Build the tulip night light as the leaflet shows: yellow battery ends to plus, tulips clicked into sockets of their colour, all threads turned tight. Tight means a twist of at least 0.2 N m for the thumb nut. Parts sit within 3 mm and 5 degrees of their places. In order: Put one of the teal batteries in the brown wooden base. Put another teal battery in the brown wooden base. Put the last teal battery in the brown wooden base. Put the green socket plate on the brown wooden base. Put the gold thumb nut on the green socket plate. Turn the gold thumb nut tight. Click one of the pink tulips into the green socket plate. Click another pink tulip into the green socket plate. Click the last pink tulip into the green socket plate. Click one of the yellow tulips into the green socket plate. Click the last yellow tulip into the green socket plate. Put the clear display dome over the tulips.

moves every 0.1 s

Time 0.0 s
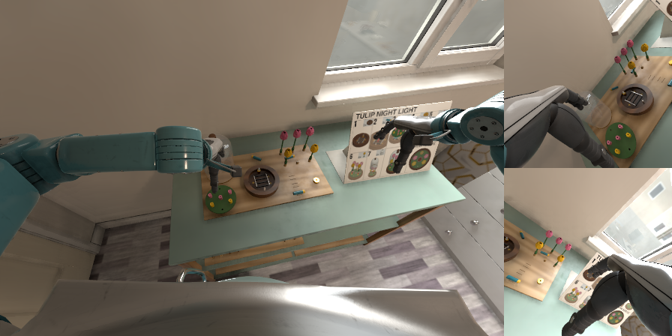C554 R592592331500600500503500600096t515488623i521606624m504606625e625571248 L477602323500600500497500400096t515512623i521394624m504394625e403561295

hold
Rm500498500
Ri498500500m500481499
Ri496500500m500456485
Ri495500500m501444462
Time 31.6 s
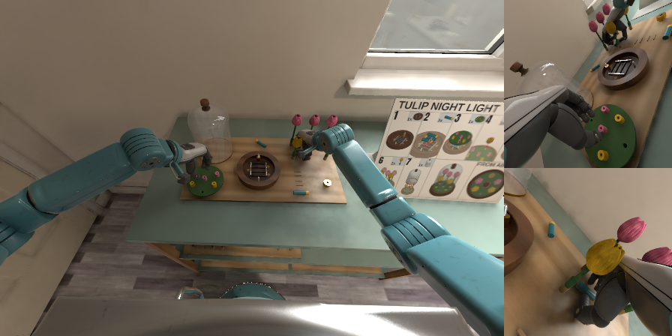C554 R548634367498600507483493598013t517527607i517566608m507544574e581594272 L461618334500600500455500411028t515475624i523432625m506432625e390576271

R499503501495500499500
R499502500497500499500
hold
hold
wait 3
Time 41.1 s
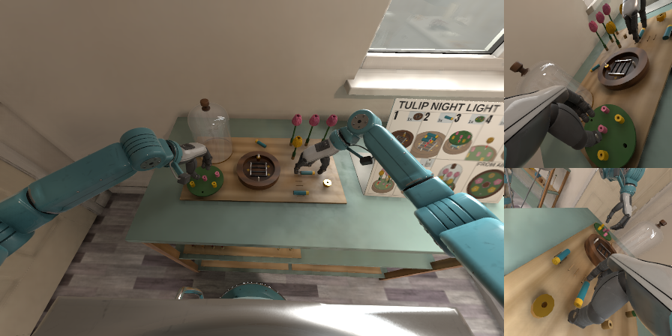C554 R550630341500600499400500502043t515507624i515586625m506543574e594582277 L461618334500600500455500411028t515475624i523432625m506432625e390576271

Rt500503500i500497500m500500501
Rt500509499i500492499m500500498
Rt500511498i500490498m500500497
R500498501t501516498i501485498
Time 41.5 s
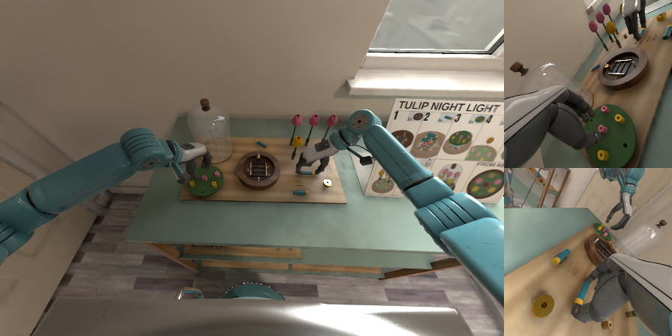C554 R550630341500600499400500502029t515516624i515577625m506543572e594582277 L461618334500600500455500411028t515475624i523432625m506432625e390576271

R498488501t501515498i501485498m500500497
R493478501t501515498i501484498m500500497
R476478504t501516498m500500497
R458483507m500500497
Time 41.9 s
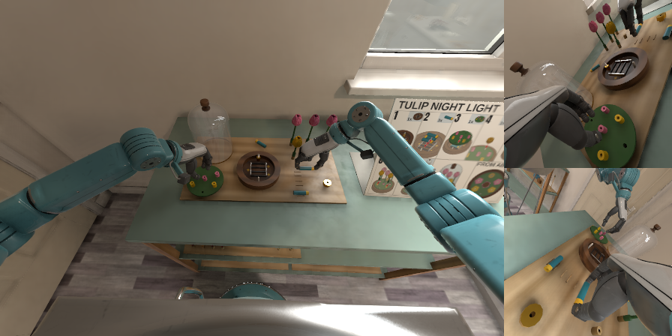C554 R546623342500600500400500502028t515517624i515576625m506544568e593581279 L461618334500600500455500411028t515475624i523432625m506432625e389576272

R445489508
R441492509500501500500m500500497
R441497509
R444500509501501500500
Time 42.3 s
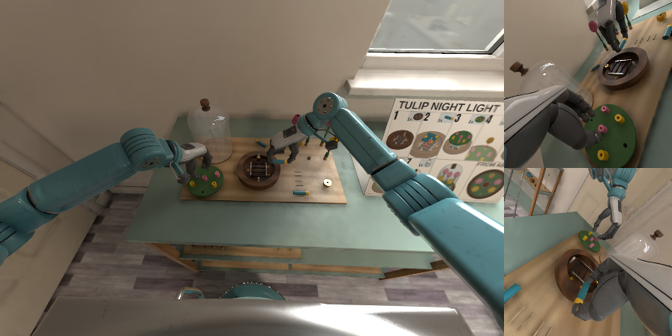C554 R522620346500600499400500502028t515517624i515576625m506544565e578580287 L461618334500600500455500411028t515475624i523432625m506432625e390576271

R456502506i502484497m500501498
R470503504
R483502502
R491501501
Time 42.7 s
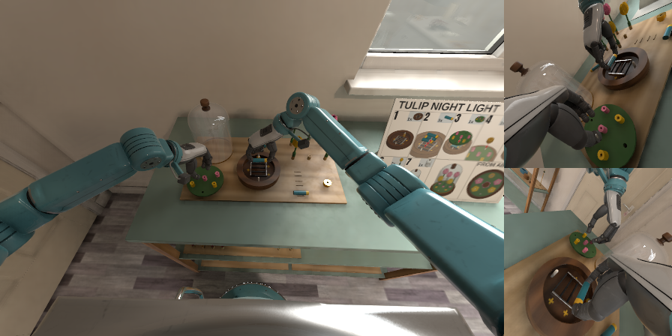C554 R507621348500600500400500503028t515517624i515576625m506545563e567578290 L461618334500600500455500411028t515475624i523432625m506432625e390576271

hold
hold
hold
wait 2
R501505500500499501500
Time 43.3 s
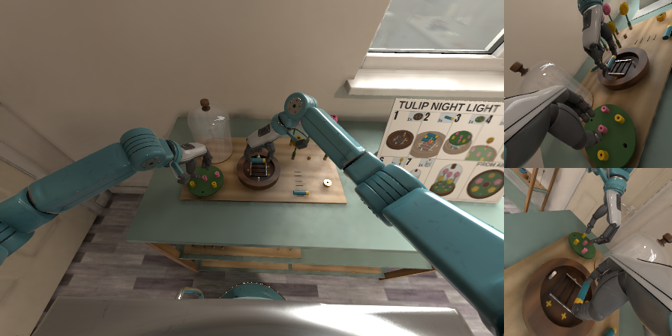C554 R507621348500600500400500503029t515517624i515576625m506545563e567578290 L461618334500600500455500411028t515475624i523432625m506432625e390576271

R501509499500498501500
R500509499500498501500
R500507499
R500506500
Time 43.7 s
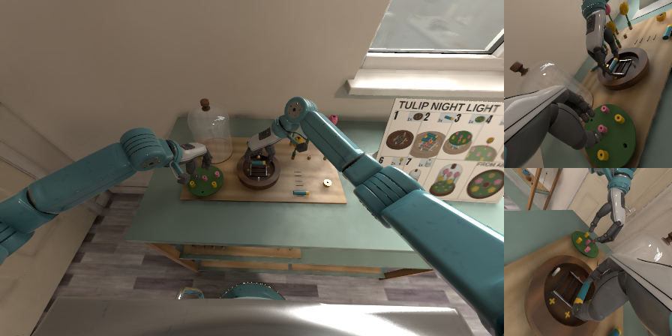C554 R507624348499600500400499500029t515517624i515576625m506545563e566579290 L461618334500600500455500411028t515475624i523432625m506432625e390576271

R500505500
hold
R500501500
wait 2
Rt500508499i501492499
Rt500501500i500500501
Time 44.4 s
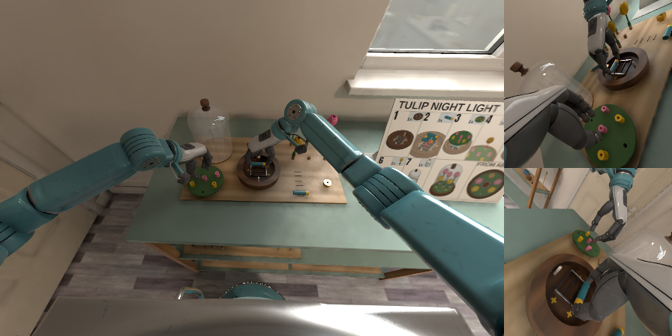C554 R507626348498600500400498500029t515517624i515576625m506545563e566579290 L461618334500600500455500411028t515475624i523432625m506432625e390576271

Rt500499500i500501500
Rt500498500i500501500
Rt500498500i500501499
Rt500497500i500502500
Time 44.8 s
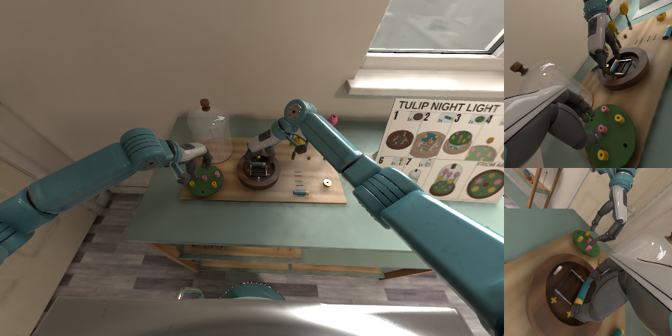C554 R507626348499600500400499500032t515515625i515578626m506545563e566579290 L461618334500600500455500411028t515475624i523432625m506432625e390576271

Rt500494500i500507500m500499504
Rt500495500i500505500m500500506
Rm500500506
Rm500500506
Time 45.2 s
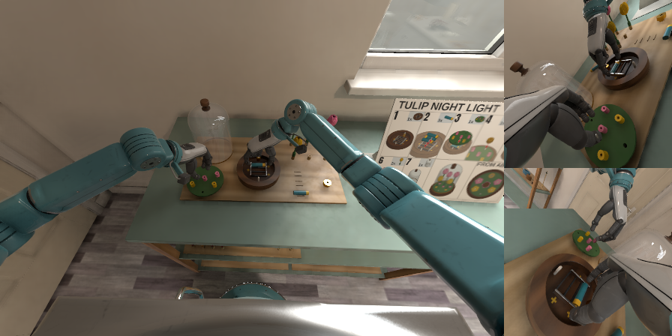C554 R507626348499600500400499500040t515509625i515584625m506544568e566579290 L461618334500600500455500411028t515475624i523432625m506432625e390576271

R500493500m500499505
R501481499m500500504
R510478492
R525487481500501500500m500500501
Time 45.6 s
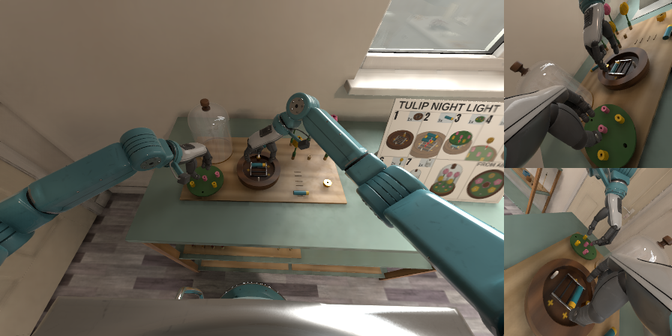C554 R508620347499600500400499500040t515509625i515584625m506544573e569579290 L461618334500600500455500411028t515475624i523432625m506432625e390576271

R538497471
R546502465499501499500
R548505463
R548507463
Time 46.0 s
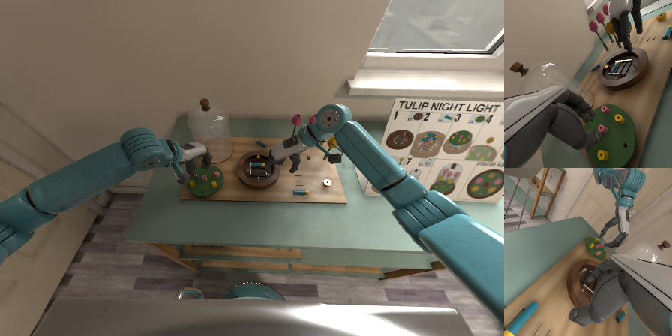C554 R524619335500600501400499502040t515509625i515584625m506543574e588586278 L461618334500600500455500411028t515475624i523432625m506432625e390576271

R542508468e541503467
R531507476499501499500
R519505485
R510503492
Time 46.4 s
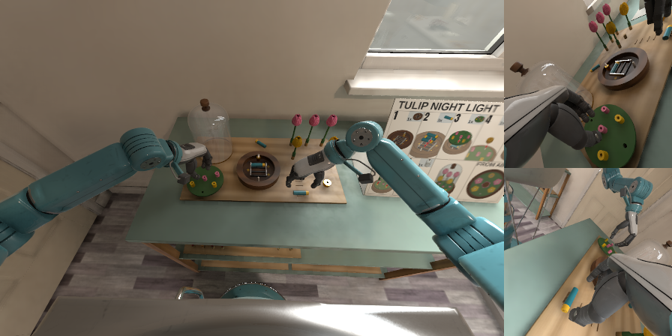C554 R540622322500600500400500503040t515509625i515584625m506543574e601587266 L461618334500600500455500411028t515475624i523432625m506432625e390576271

hold
hold
R500500500
hold
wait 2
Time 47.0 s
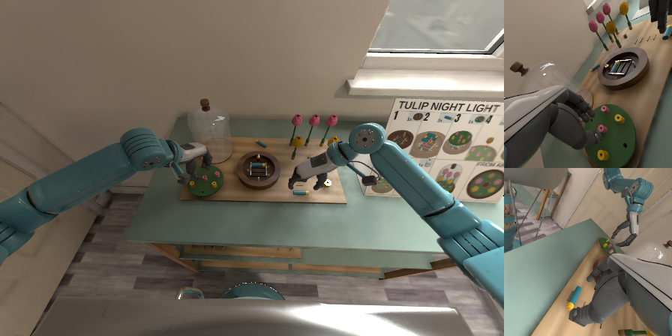C554 R541623321500600500400500503040t515509625i515584625m506543574e602587266 L461618334500600500455500411028t515475624i523432625m506432625e390576271

R500508500
R500516500
R500519500
R500516500
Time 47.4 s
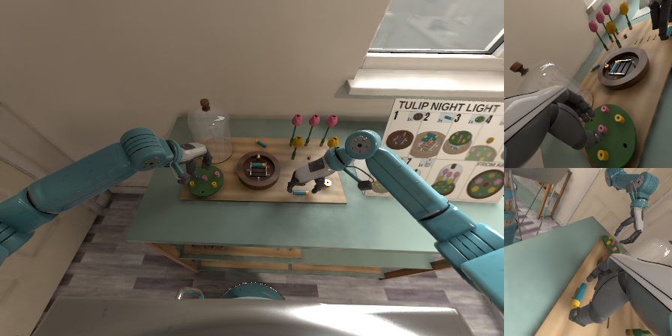C554 R541629321500600499400500503040t515509625i515584625m506543574e602588264 L461618334500600500455500411028t515475624i523432625m506432625e390576271

R500510500
hold
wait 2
Rt500504500i500495500
hold
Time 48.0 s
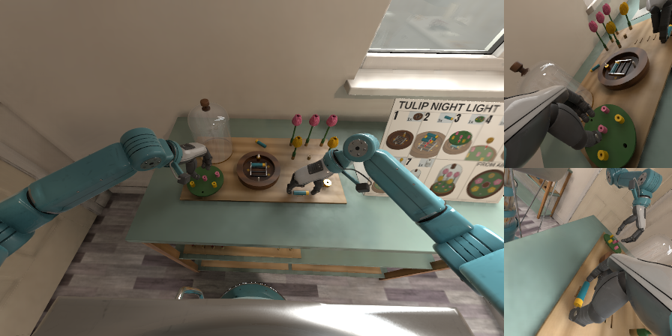C554 R541630321500600500400500503040t515509625i515584625m506543574e601589264 L461618334500600500455500411028t515475624i523432625m506432625e390576271

Rt500504500i500495500
Rt500504500i500495500
Ri500495500
Rt500503500i500495500
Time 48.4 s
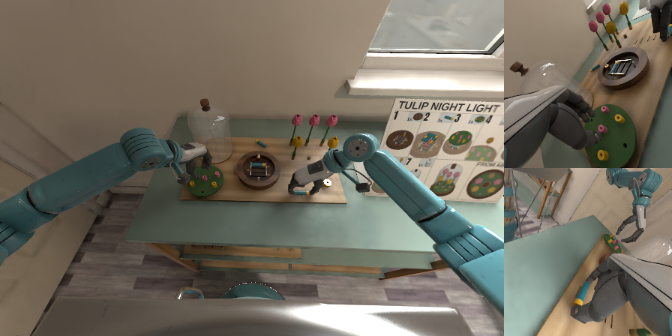C554 R541630321500600500400500503031t515514625i515577625m506543574e601589264 L461618334500600500455500411028t515475624i523432625m506432625e390576271

Rt500500499i500499500
Rt500506499i501494499m500500499
Rt501513498i502488498m500500497
Rt501516498i502485497
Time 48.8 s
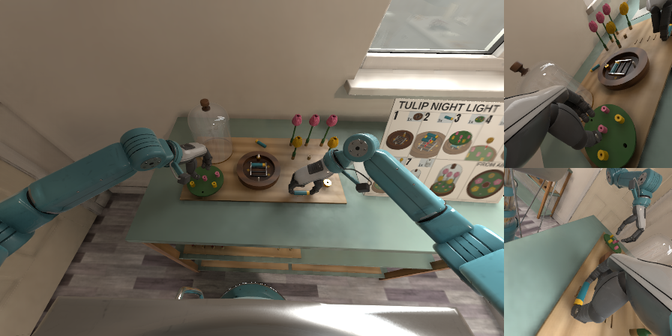C554 R541630321500600500400500503030t515514624i515576625m506543573e601589264 L461618334500600500455500411028t515475624i523432625m506432625e390576271

R500494501m500500497
R498483501t501516498i501484497m500500497
R489477505m500500497
R474479512m500500497
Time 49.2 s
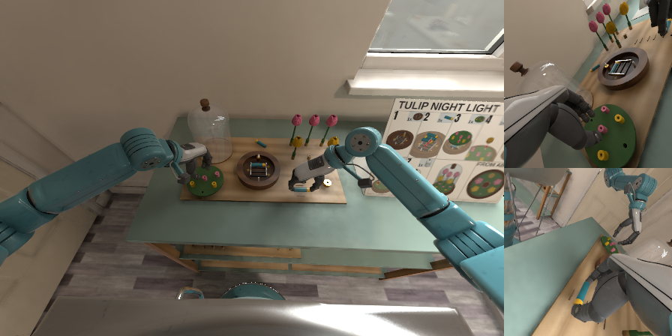C554 R539624322500600500400500503029t515515624i515575625m506543569e601587266 L461618334500600500455500411028t515475624i523432625m506432625e389576271

R460484519m500500497
R453487524
R452493525m500500497
R452500525501500501500
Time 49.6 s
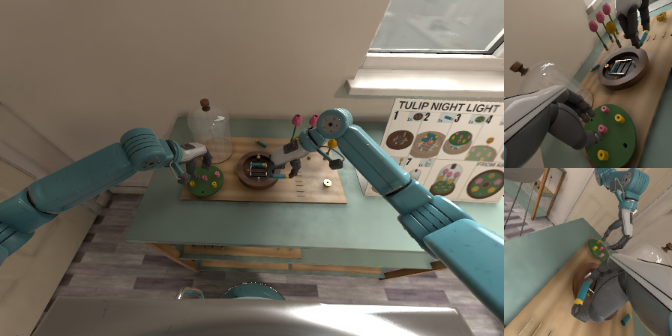C554 R521619332501600499400501503029t515515624i515575625m506544566e586586279 L461618334500600500455500411028t515475624i523432625m506432625e390576271

R459504522
R470504516m500501498
R482503509
R490502505
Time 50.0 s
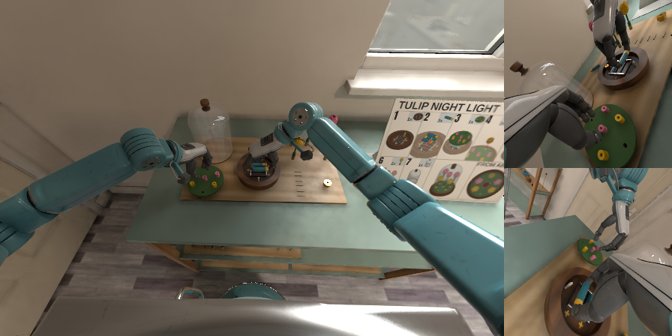C554 R508621339500600499400500503029t515515624i515575625m506544563e574583285 L461618334500600500455500411028t515475624i523432625m506432625e390576271

hold
R499500501
R500500500
hold
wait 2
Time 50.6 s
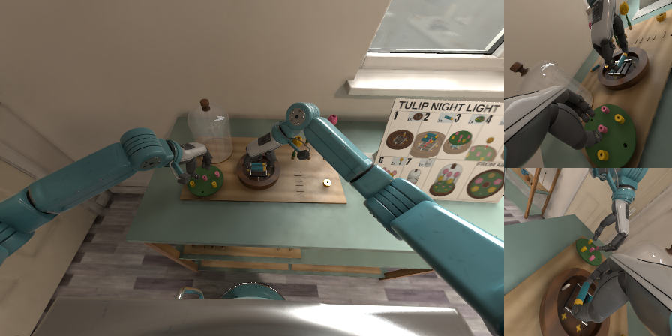C554 R506621339500600500400500503029t515515624i515575625m506545563e572583286 L461618334500600500455500411028t515475624i523432625m506432625e390576271

R500505500
R499509500500500499500
R499509499
R500507500
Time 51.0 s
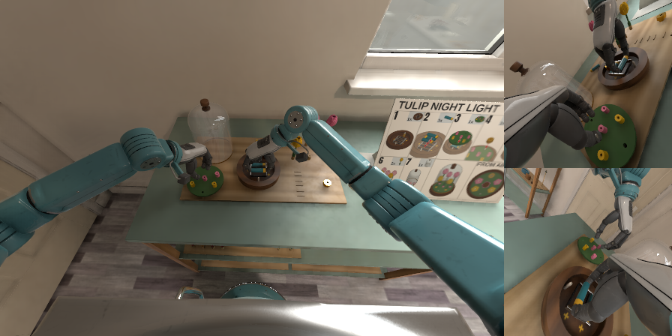C554 R506624339501600500400501503029t515515624i515575625m506545563e572584285 L461618334500600500455500411028t515475624i523432625m506432625e390576271

R500506500
R500505500
R500503500
hold
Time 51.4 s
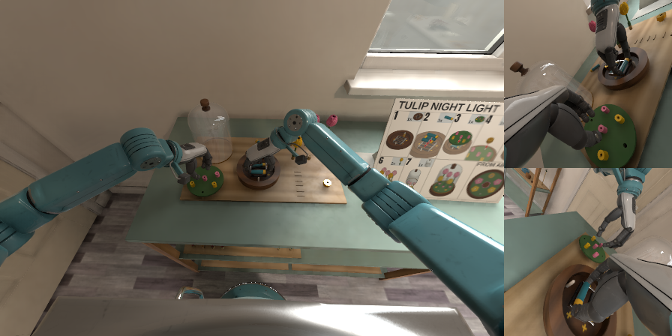C554 R506626339501600500400501503029t515515624i515575625m506545563e572584285 L461618334500600500455500411028t515475624i523432625m506432625e390576271

R500501500
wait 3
Rt500508499i501492499
Rt500501500i500500501
Rt500499500i500501500
Rt500498500i500501500
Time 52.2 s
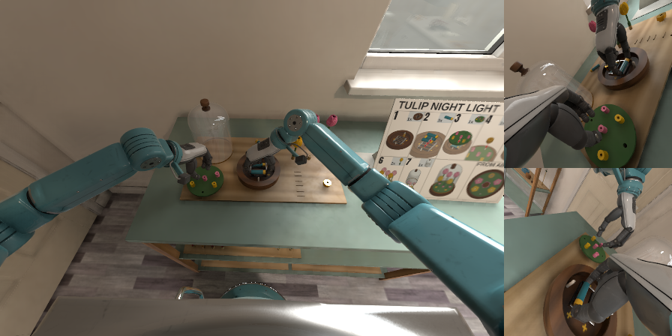C554 R506626339500600500400500503032t515514624i514577625m506545563e572585285 L461618334500600500455500411028t515475624i523432625m506432625e390576271

Rt500498500i500502499
Rt500497500i500502500
Rt500495500i500508500m500499504
Rt500497500i501509500m500498507
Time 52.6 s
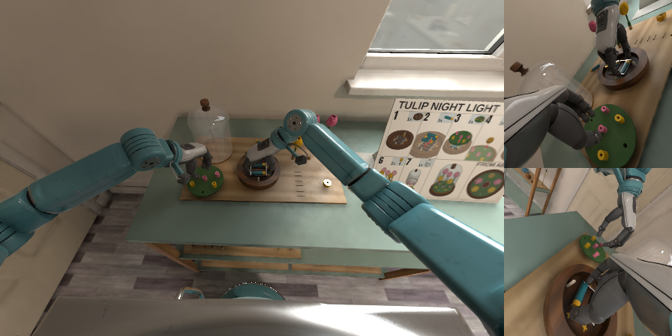C554 R506626339501600500400501503038t515510624i514582625m506544565e572585285 L461618334500600500455500411028t515475624i523432625m506432625e390576271

Ri501506500m500498507
Ri500501500m500500506
R500493500i500499500m500501505
R500482501
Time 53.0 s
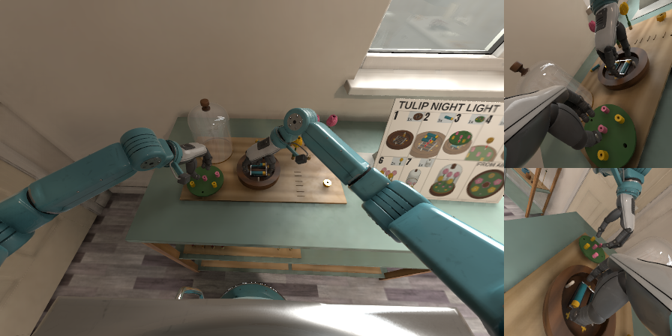C554 R506624339501600500400501503040t515509624i515585625m506543573e572584285 L461618334500600500455500411028t515475624i523432625m506432625e390576271

R501479510500505500500
R504487525500514500500m500500501
R506495540500522500500
R506500550500527500500
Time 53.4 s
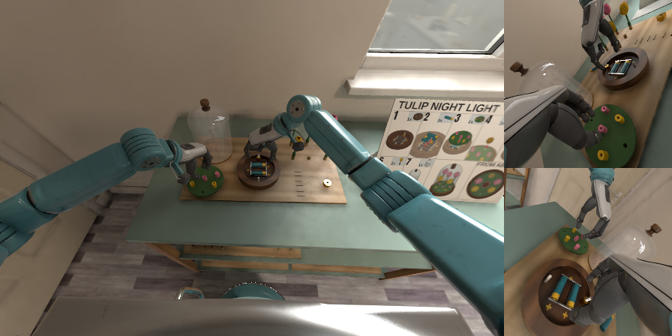C554 R508619351501600499403501526040t515509624i515585625m506543574e570580288 L461618334500600500455500411028t515475624i523432625m506432625e390576271

R505503555500529500500
R504506556501530500500
R503507548502525500500
R501506535502518500500
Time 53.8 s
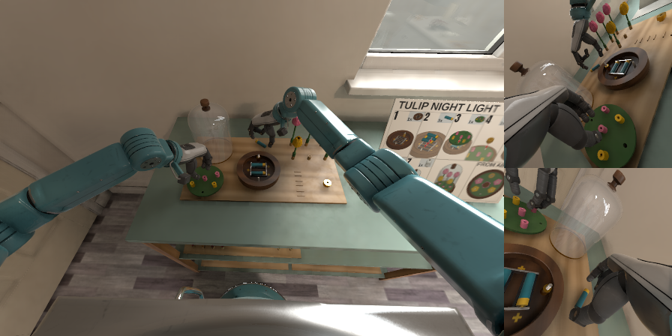C554 R510622372500600499420501560040t515509624i515585625m506543574e560572295 L461618334500600500455500411028t515475624i523432625m506432625e390576271

R500505521501511500500
R500503511501506500500
R501501506501503500500
hold
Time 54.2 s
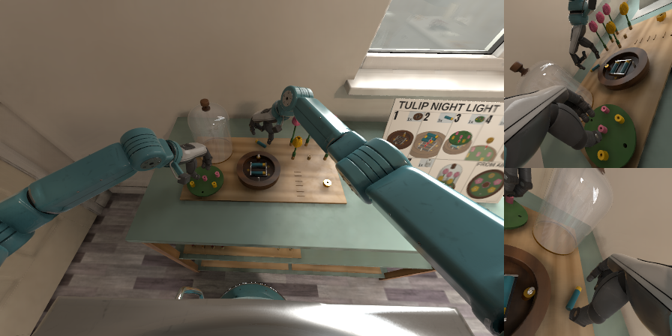C554 R510623377500600499425500566040t515509624i515585625m506543574e555567297 L461618334500600500455500411028t515475624i523432625m506432625e390576271

hold
hold
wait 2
R499509500e500498501
R499516500e497497501
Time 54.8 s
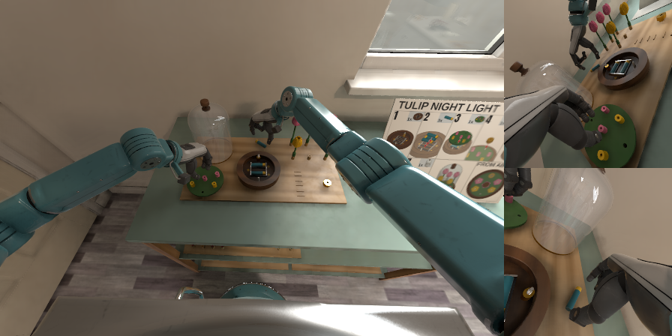C554 R510624377500600500425500566040t515509624i515585625m506543574e554567297 L461618334500600500455500411028t515475624i523432625m506432625e390576271

R500518500e493496501
R500515500e491495500
R500509500e494496500
Re497499500
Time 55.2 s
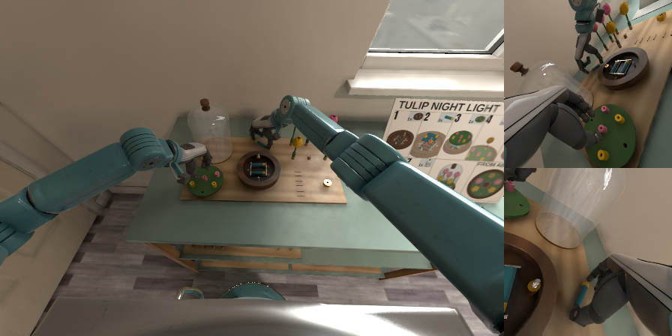C554 R510630377500600500425500566040t515509624i515585625m506543574e552565297 L461618334500600500455500411028t515475624i523432625m506432625e390576271

R500501500
hold
Rt500503500i500496500
Rt500505500i500494500
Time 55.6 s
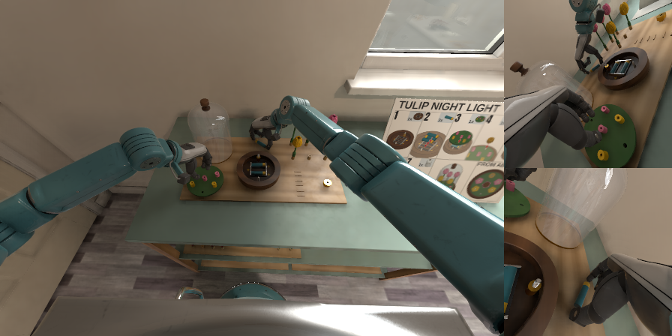C554 R510630377500600500425500566039t515509624i515584625m506543574e551565297 L461618334500600500455500411028t515475624i523432625m506432625e390576271

hold
Rt500504500i500495500
Rt500503500i500495500
Rt500503500i500495500
Rt501500500i500499500
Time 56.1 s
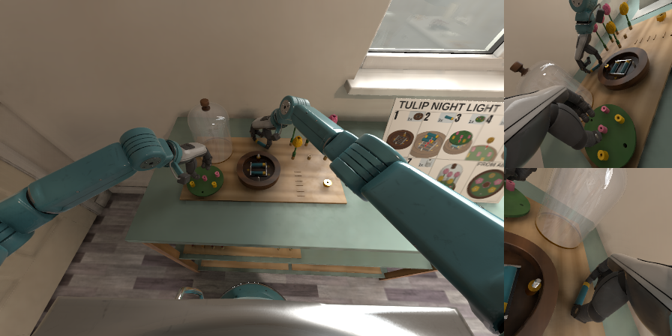C554 R510630377500600500425500566031t515514624i515577625m506543574e551565297 L461618334500600500455500411028t515475624i523432625m506432625e390576271

Rt501506500i501495500m500500499
Rt501512499i502489499m500500497
Rt501516498i502485498
R500498500m500500497
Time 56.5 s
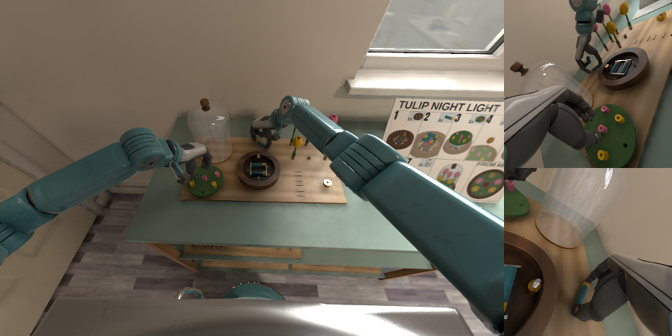C554 R510630377500600500425500566029t515515625i516576625m506543572e551565297 L461618334500600500455500411028t515475624i523432625m506432625e390576271

R500488500t500517497i501484497m500500497
R499478497500498500500m500500497e522501501
R498476483500490500500m500500497e534506499
R497479468500482500500t501516497m500500497e538511495
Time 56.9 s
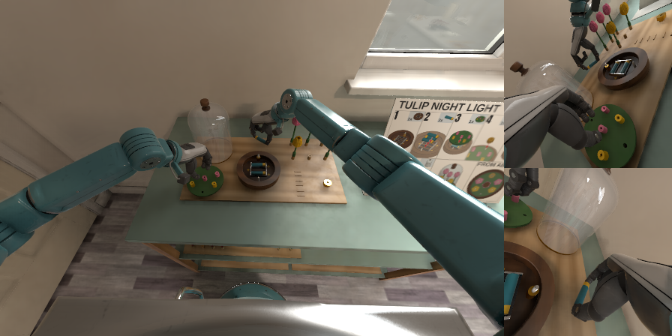C554 R509623374500600500421500562028t515516624i515576625m506543568e560566297 L461618334500600500455500411028t515475624i523432625m506432625e390576271

R496481457500475500500
R494483452499471500500m500500497
R494494451499470500500
R496505455499472500500
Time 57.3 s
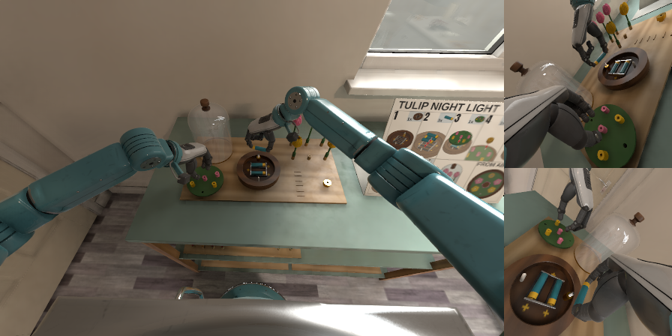C554 R507617355501600501404500528028t515516624i515576625m506543565e572572294 L461618334500600500455500411028t515475624i523432625m506432625e390576271

R499511466499478501500m500501498
R499510478499485501500
R499507487499492500500
R499504493499496500500
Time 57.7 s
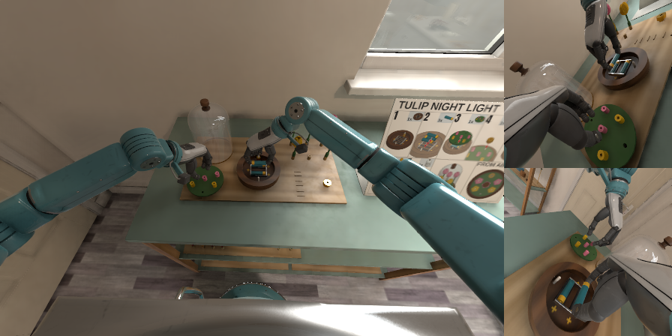C554 R506620345500600501400500505029t515516624i515576625m506544563e575575291 L461618334500600500455500411028t515475624i523432625m506432625e390576271

hold
hold
hold
hold
hold
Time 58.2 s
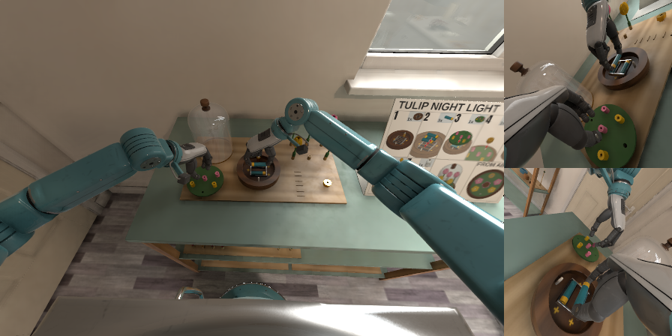C554 R506621344500600500400500503029t515516624i515576625m506544563e575575291 L461618334500600500455500411028t515475624i523432625m506432625e390576271

R500505500500501500500
R500509499500502500500
R500509499
R500506500
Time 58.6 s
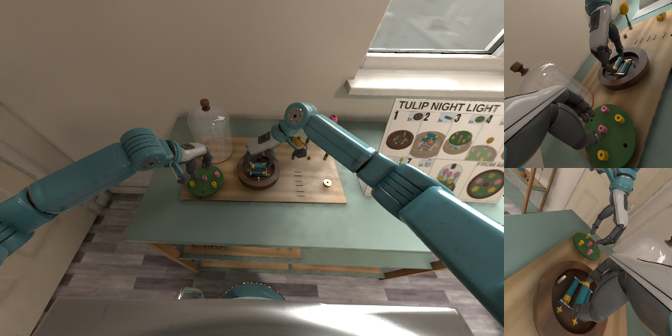C554 R506624344500600500400500505029t515516624i515576625m506544563e575577290 L461618334500600500455500411028t515475624i523432625m506432625e390576271

R500506500
R500506500
hold
Rt502516498m500501500
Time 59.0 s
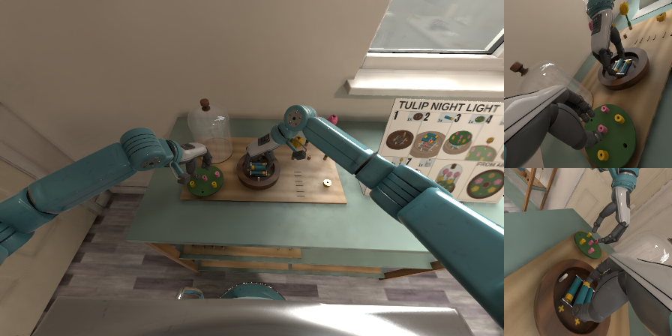C554 R506626344500600500400500505029t515516624i515576625m506544563e574577290 L461618334500600500455500411028t515475624i523432625m506432625e390576271

hold
hold
Rt501508499i501492499
Rt499500500i500500501m500499500
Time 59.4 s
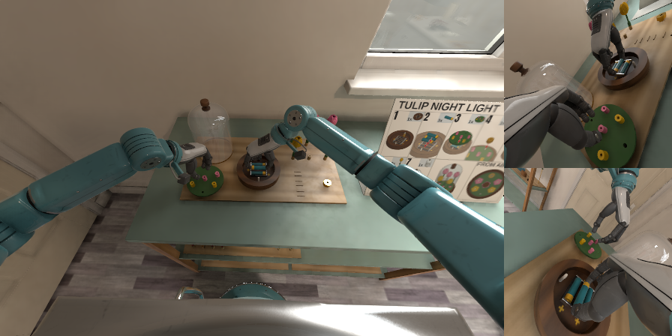C554 R506626344500600500400500505030t516516624i515576625m506545563e574577290 L461618334500600500455500411028t515475624i523432625m506432625e390576271

Rt499499500i500501500
Rt499499500i500501500
Rt500498500i500502500
Rt500498500i500503500
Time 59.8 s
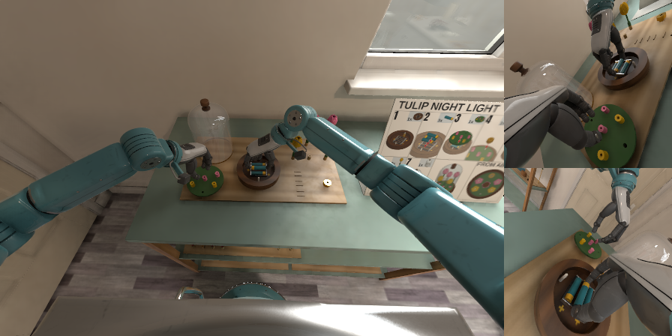C554 R506626344500600500400500505033t515513625i515578626m506544563e574577290 L461618334500600500455500411028t515475624i523432625m506432625e390576271

Rt500494500i500507500m500499504
Rt500496500i500508499m500500506
Ri500504500m500500506
Rm500500506
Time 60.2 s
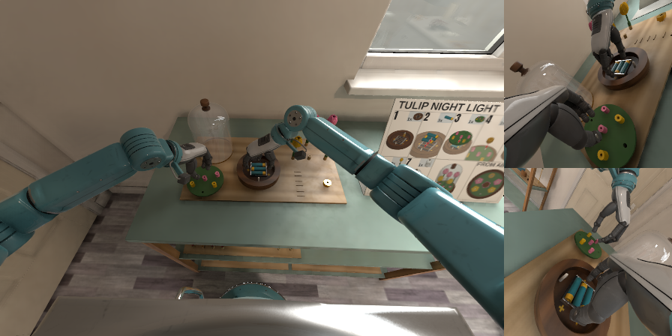C554 R506626344500600500400500505040t515509625i515585625m506544569e574577290 L461618334500600500455500411028t515475624i523432625m506432625e390576271

R500493499i500499500m500500505
R501481499500501500500m500500504
R513478497500508500500
R532487493500519500500
